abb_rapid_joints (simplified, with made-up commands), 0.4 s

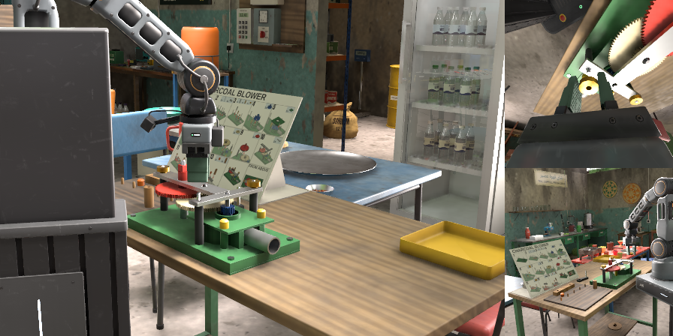R joints 84 -7 138 0 49 -161, 88 -274 170, 0 0 -100, 97 -23 0, 29. Torso joints 474. Base. Camera -1087 -109 474, 95 -22 -24, -22 -97 1
MoveAbsJ [84.4,-6.7,138.0,0.4,48.9,-161.1], v10, fine, tool0;
g_MoveTo 28.9;
Set_torso [473.6];
Set_base [0.0,0.0,0.0];

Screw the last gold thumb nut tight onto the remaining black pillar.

MoveAbsJ [84.4,-6.4,138.3,0.3,48.1,-160.9], v10, fine, tool0;
g_MoveTo 23.5;
Set_base [0.0,-0.1,0.0];
